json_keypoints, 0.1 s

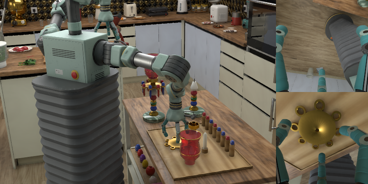R 162 -470 58, 0 0 -100, -93 36 0, 99, tips 0 -75 147, 42 24 147, -42 24 147. L 431 135 448, 0 0 -100, 0 -100 0, 142, tips 0 82 147, 71 -41 147, -71 -41 147. Base. Camera -1266 -1237 883, 77 53 -34, 55 -83 -4
{"right": {"points": [162.4, -470.3, 178.5, 217.8, -492.0, 58.5, 106.9, -448.8, 58.5], "thumb": [0.0, -75.4, 147.1], "index": [42.2, 24.0, 146.7], "middle": [-42.0, 24.0, 146.9]}, "left": {"points": [431.7, 135.3, 568.5, 431.5, 54.4, 448.4, 431.4, 216.5, 448.5], "thumb": [0.0, 82.0, 146.6], "index": [71.1, -41.0, 146.5], "middle": [-71.1, -41.0, 146.5]}, "base": [0.0, 0.0, 0.000]}

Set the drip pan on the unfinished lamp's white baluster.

{"right": {"points": [161.8, -470.4, 161.9, 217.2, -492.1, 41.9, 106.4, -448.8, 41.9], "index": [42.5, 24.3, 146.8], "middle": [-41.7, 24.3, 146.9]}, "left": {"points": [432.1, 135.2, 568.5, 432.1, 54.2, 448.5, 431.9, 216.3, 448.5]}, "base": [-0.2, 0.0, 0.000]}
